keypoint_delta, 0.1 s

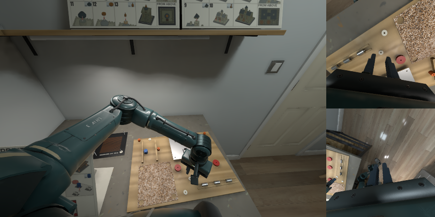R 526 311 -2, 1 100 0, 65 -1 -76, 12. L 133 532 233, 0 100 0, -82 0 57, 29. Base. Camera 594, 0 58 82, 100 0 0

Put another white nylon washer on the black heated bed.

R500500500 L500505500 B500500500
